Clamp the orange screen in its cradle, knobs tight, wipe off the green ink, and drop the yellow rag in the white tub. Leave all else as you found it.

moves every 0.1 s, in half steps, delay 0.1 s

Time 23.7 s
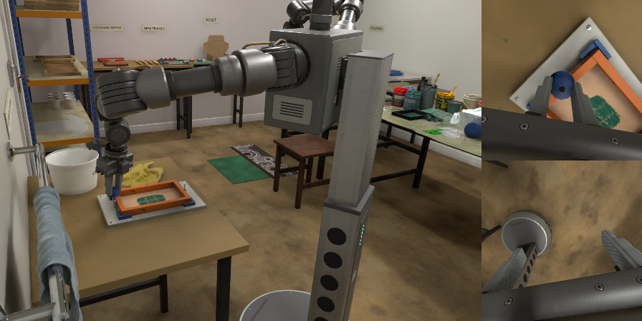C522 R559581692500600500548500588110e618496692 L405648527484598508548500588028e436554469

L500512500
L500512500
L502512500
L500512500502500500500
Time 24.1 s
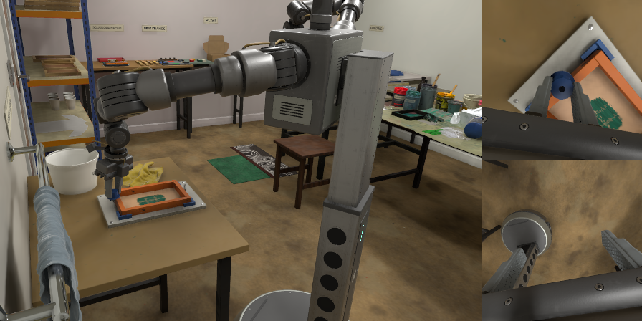C522 R559581692500600500548500588110e618496692 L405650527484598508548500588028e436555470

L500510500
hold
L500502502
hold
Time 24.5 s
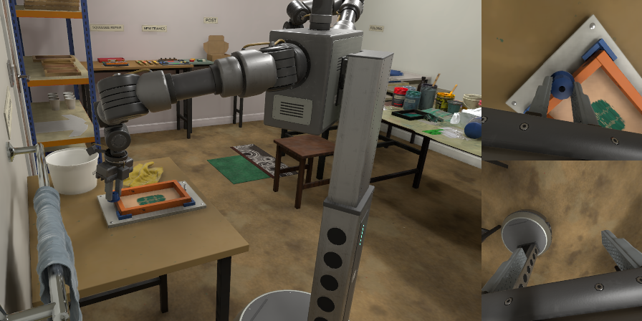C522 R559581692500600500548500588110e618496692 L405652527484598509548500588028e436556470

hold
hold
L500500500
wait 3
L500500500500500500516
hold
hold
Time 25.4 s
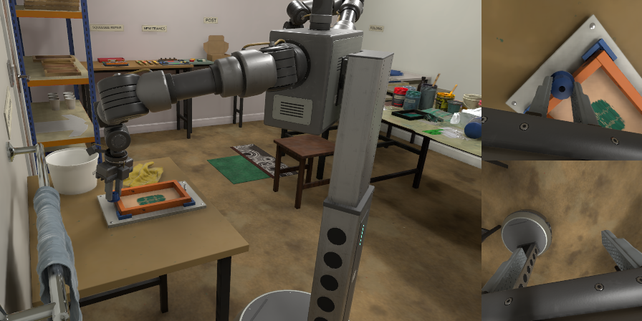C522 R559581692500600500548500588110e618496692 L405652527484598509548500588028e436556470

hold
L500500500
hold
L500500500500498500500
L500500500498492496500
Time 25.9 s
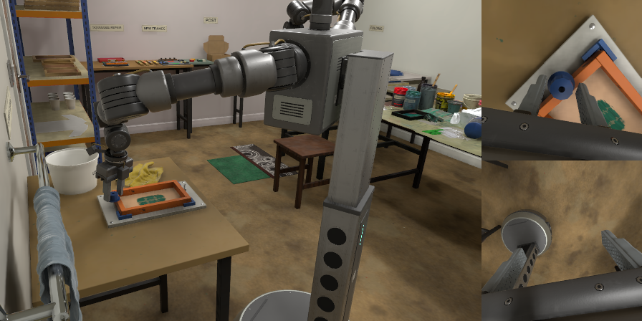C522 R559581692500600500548500587110e618496691 L405652527484598509548500588044e436556470

L500500500495486491500
L502500502493476487500
L502500500494472485500
L502498500494470483500
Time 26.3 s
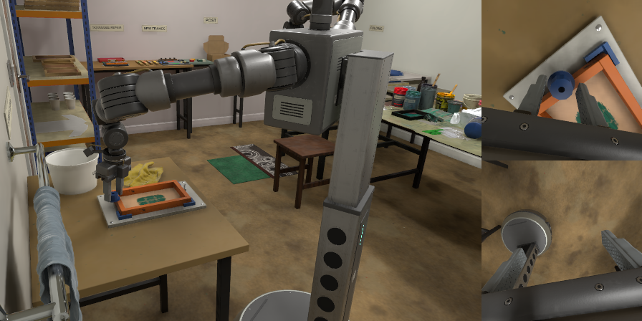C522 R559581692500600500548500588110e618496692 L405652527490599504537500593044e435557473

L500498498496472485500
L500498500497480490500
L500500498497488492500
L500500500498494496500
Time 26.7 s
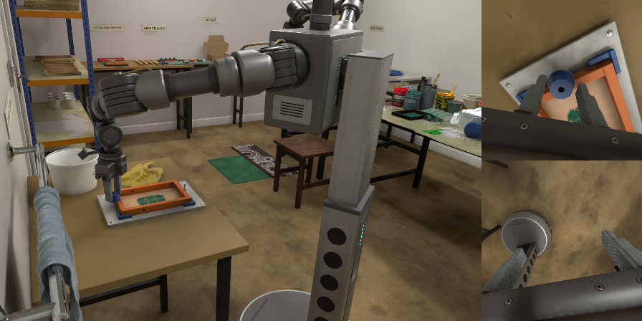C522 R559581692500600500548500588110e618496692 L406652527499600501521500598044e434557479

hold
hold
L500500500500510500460
L500500500500522500460
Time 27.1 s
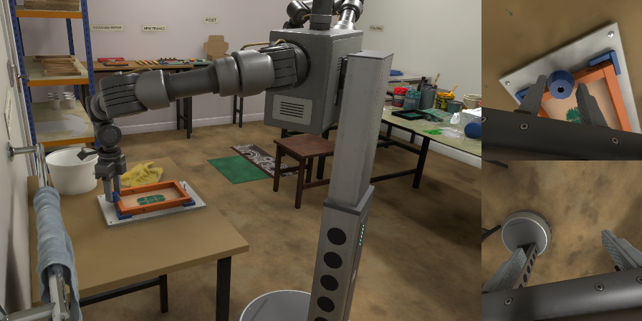C522 R559581692500600500548500588110e618496692 L406652527500600500519500598044e434557480

L500500500500546500460
L502500502502572500470
L502500502500596500500e498480502
L502500502500610500500
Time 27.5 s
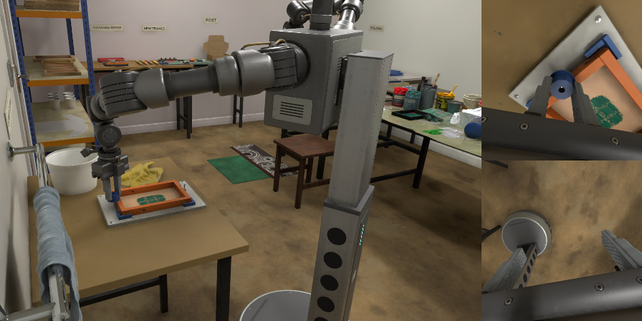C522 R559581692500600500548500588110e618496692 L405652527500600500555500584029e434556480

L502500502502616500500
L502500502500618500500e497478506
L502500502500618500500
L502500502500618500500
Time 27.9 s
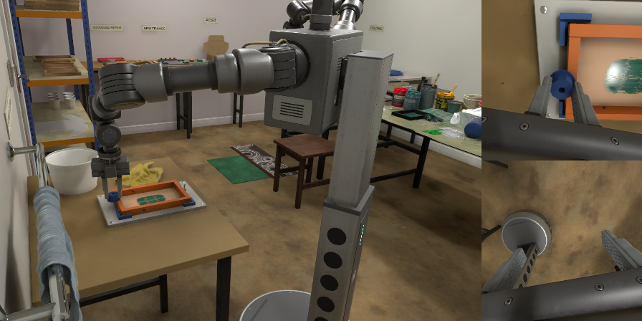C522 R559581692500600500548500588110e618496691 L405652527500600500599500517029e433552482

L502500502500616500500e497476510
L502500502500620500500
L502500502500618500500
L502500502500618500500
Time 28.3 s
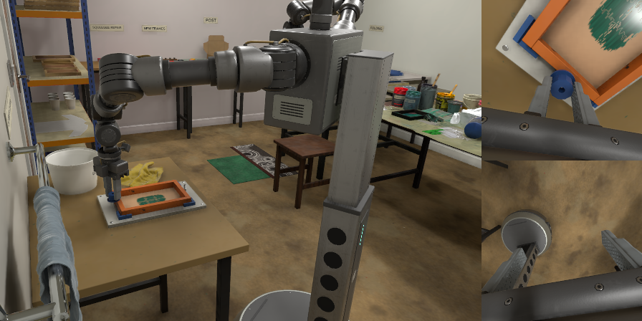C522 R559581692500600500548500588110e618496692 L405652527500600500579500439029e432548484

L502500502500618500500
L502500502500618500500
L502500502500618500500e500498502
L502500502500618500500
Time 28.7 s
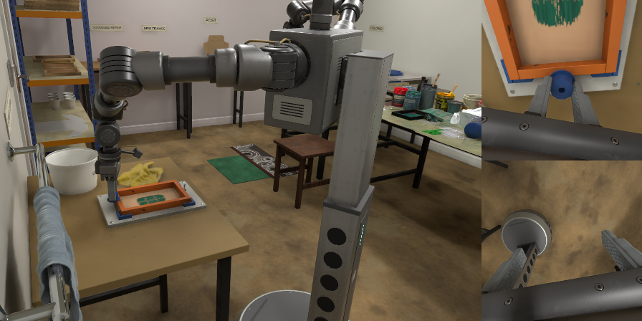C522 R559581692500600500548500588110e618496692 L405652527500600500508500400029e431544486

L502500502500618500500e500506498
L502500502500618500500
L502500502500616500500e500502500
L502500502500616500500
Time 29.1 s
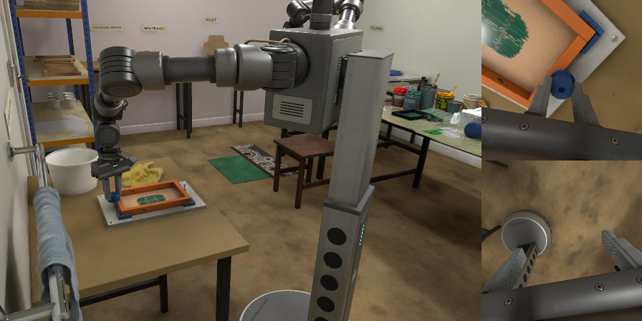C522 R559581692500600500548500588110e618496692 L405652527500600500431500427029e431544485

L502500502500618500500e500502500
L502500502500618500500e500506498
L502500502500616500500
L502500502500616500500e500500502
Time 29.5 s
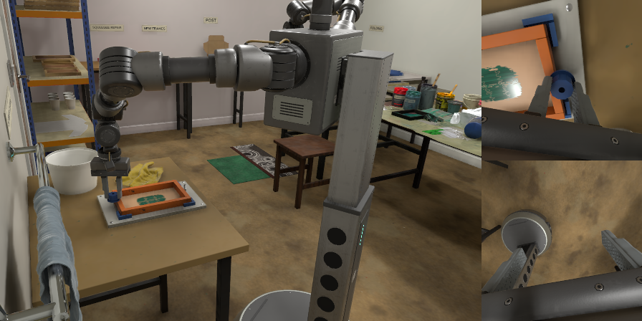C522 R559581692500600500548500588110e618496692 L405652527500600500400500502029e431545485

L502500502500618500500e500502500
L502500502500610500500
L502500502500572500500
hold
